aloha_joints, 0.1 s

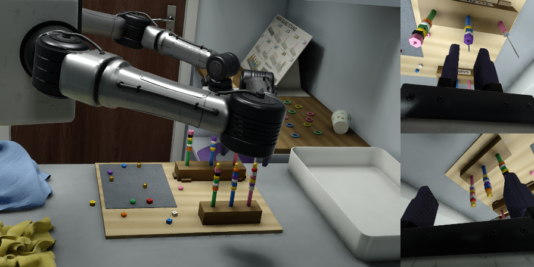R joints 84 45 -93 110 83 -84 20, 491 -199 247, 0 0 -100, -70 71 0, 94. L joints 75 27 -87 87 77 -85 -42, 563 112 193, 0 0 -100, 98 -21 0, 24. Torso joints 409. Base. Camera -179 -1295 831, 41 82 -39, 91 -40 11
[1.308, 0.477, -1.519, 1.527, 1.336, -1.492, -0.726, 0.25, 1.460, 0.790, -1.621, 1.912, 1.449, -1.474, 0.350, 1.00, 0.409, 0.000, 0.000, 0.000]

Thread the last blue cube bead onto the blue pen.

[1.309, 0.450, -1.523, 1.616, 1.329, -1.515, -0.694, 0.25, 1.460, 0.791, -1.622, 1.913, 1.448, -1.475, 0.350, 1.00, 0.409, 0.000, 0.000, 0.000]
